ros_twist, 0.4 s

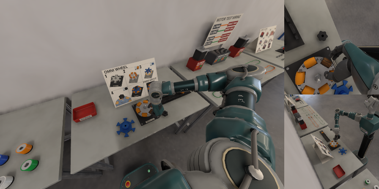R 404 -249 87, 45 25 -86, -74 -43 -51, 44, tips 15 17 125, 24 76 126, 7 76 126, -10 40 66, -21 39 60. Base. Head -26 49. Camera 123 -38 655, 59 -28 -76, -43 -90 0

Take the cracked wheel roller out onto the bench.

twist: {linear: {x: 0.002, y: -0.004, z: -0.020}, angular: {x: 0.00, y: 0.00, z: 0.00}}
gripper: {position: 0.044}
thumb: {thumb_x: 0.000, thumb_y: 0.000, thumb_z: 0.000}
index: {index_x: 0.000, index_y: -0.003, index_z: 0.000}
middle: {middle_x: 0.000, middle_y: 0.000, middle_z: 0.000}
ring: {ring_x: 0.000, ring_y: 0.000, ring_z: 0.000}
little: {little_x: 0.000, little_y: 0.000, little_z: 0.000}
cmd_vel: {linear: {x: 0.000, y: 0.000}, angular: {z: 0.000}}
head: {pan: 0.00, tilt: 0.00}
